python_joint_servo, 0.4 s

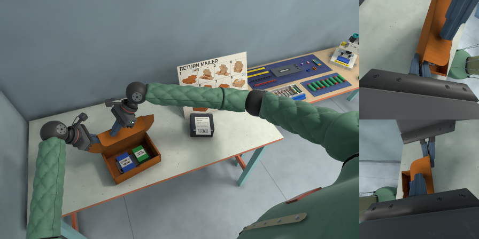R joints 53 19 -66 91 77 -65 -34, 760 176 225, -4 65 -76, 100 6 -1, 0. L joints 30 36 -29 92 80 -83 -60, 794 230 175, 2 -64 -76, -100 -5 1, 4. Torso joints 839. Base. Camera 174 268 1007, 50 -37 -78, -55 -83 4
right.servo_j([0.933, 0.326, -1.150, 1.590, 1.347, -1.136, -0.600])
right.gripper.move(0.000)
left.servo_j([0.524, 0.629, -0.501, 1.611, 1.393, -1.450, -1.055])
left.gripper.move(0.004)
torso.move(0.839)
base.move(0.000, 0.000, 0.000)

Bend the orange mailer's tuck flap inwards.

right.servo_j([0.964, 0.363, -1.120, 1.630, 1.387, -1.191, -0.583])
right.gripper.move(0.040)
left.servo_j([0.529, 0.627, -0.500, 1.603, 1.398, -1.456, -1.049])
left.gripper.move(0.034)
